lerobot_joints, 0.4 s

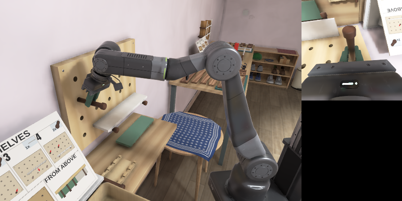R joints 11 34 51 -4 71 23, 687 -207 341, 39 -15 -91, 53 84 9, 19. Torso joints 392. Base. Camera 544 546 743, -12 -87 -47, -99 12 2
{"j1.pos": 11.3, "j2.pos": 34.0, "j3.pos": 50.7, "j4.pos": -4.2, "j5.pos": 70.7, "j6.pos": 22.8, "grip.pos": 17, "t1.pos": 392.1, "forward.pos": 0.0, "left.pos": 0.0, "turn_left.pos": 0.0}

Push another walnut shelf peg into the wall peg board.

{"j1.pos": 12.1, "j2.pos": 37.3, "j3.pos": 45.7, "j4.pos": -3.8, "j5.pos": 72.3, "j6.pos": 21.8, "grip.pos": 0, "t1.pos": 392.0, "forward.pos": 0.0, "left.pos": 0.0, "turn_left.pos": 0.0}
